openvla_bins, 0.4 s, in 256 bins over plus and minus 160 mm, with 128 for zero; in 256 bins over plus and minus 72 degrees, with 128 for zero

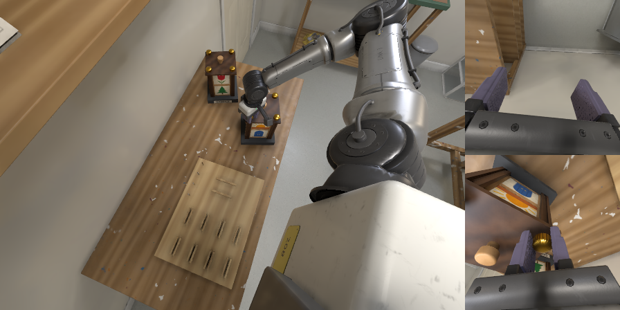R 74 -159 756, 0 36 93, -75 62 -24, 25. L -346 639 366, 0 37 93, -46 82 -33, 94. Base. Head -62 68. Camera 863, 0 -37 -93

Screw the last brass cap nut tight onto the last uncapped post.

129 127 128 128 159 207 0 128 128 128 128 128 128 255 128 128 128 128 128
